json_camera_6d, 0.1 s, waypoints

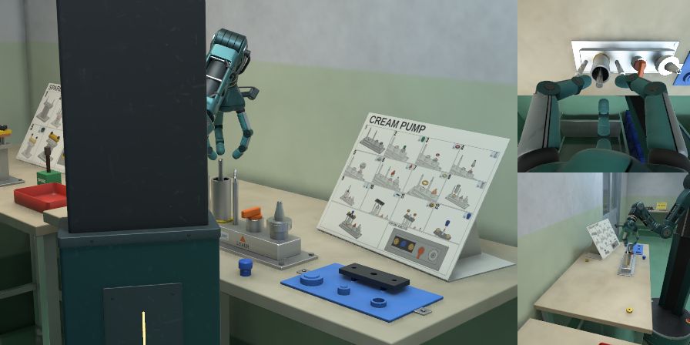R -78 -46 1794, 0 98 22, 24 22 -95, 42, tips 0 -30 152, 25 14 152, -25 15 152. Base. Camera 1397, 0 -98 -22
{"arm": {"position": [-0.078, -0.046, 1.794], "rotation": [0.971, -0.053, 0.232, 0.238, 0.215, -0.947], "gripper": 0.042, "thumb": [0.000, -0.030, 0.152], "index": [0.025, 0.014, 0.152], "middle": [-0.025, 0.015, 0.152]}, "base": [0.000, 0.000, 0.000]}

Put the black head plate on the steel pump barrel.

{"arm": {"position": [-0.042, -0.046, 1.761], "rotation": [0.971, -0.049, 0.233, 0.238, 0.204, -0.950], "gripper": 0.081, "thumb": [0.000, -0.049, 0.152], "index": [0.042, 0.025, 0.152], "middle": [-0.043, 0.025, 0.152]}, "base": [0.000, 0.000, -0.001]}
